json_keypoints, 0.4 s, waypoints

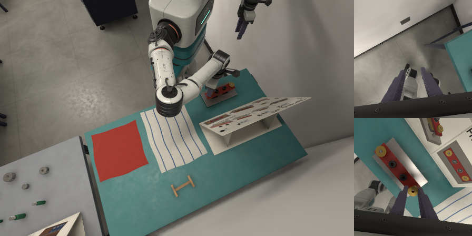R 303 -205 945, 0 0 -100, 6 -100 0, 29. L 300 214 980, 0 0 -100, 52 -85 0, 46. Base. Camera 370 -685 1758, -18 30 -94, 89 46 -2
{"right": {"points": [303.2, -205.3, 1065.5, 301.9, -180.8, 945.5, 304.9, -229.5, 945.4]}, "left": {"points": [300.4, 214.6, 1099.6, 317.1, 185.9, 979.6, 282.7, 242.5, 979.6]}, "base": [0.0, 0.0, 0.000]}

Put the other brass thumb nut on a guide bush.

{"right": {"points": [303.2, -205.4, 1059.7, 302.7, -195.2, 939.7, 303.9, -215.2, 939.7]}}
